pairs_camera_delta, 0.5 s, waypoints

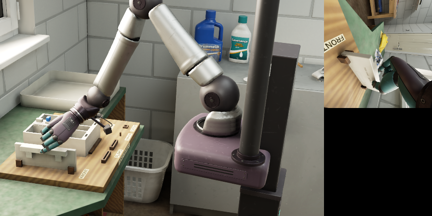R -375 129 1497, -76 54 37, -18 37 -91, 10, tips 15 28 124, 15 63 125, 7 44 69, -10 40 61, -21 40 56. Base. Camera 819, 4 -92 -39

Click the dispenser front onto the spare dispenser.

position x=+13 y=-65 z=-16 rotation rx=+1.2 ry=+12.8 rz=+11.5 grip=-10 thumb thumb_x=+3 thumb_y=+31 thumb_z=-13 index index_x=+6 index_y=-30 index_z=-14 middle middle_x=+0 middle_y=+0 middle_z=-5 ring ring_x=+0 ring_y=+0 ring_z=-3 little little_x=+0 little_y=+1 little_z=-3
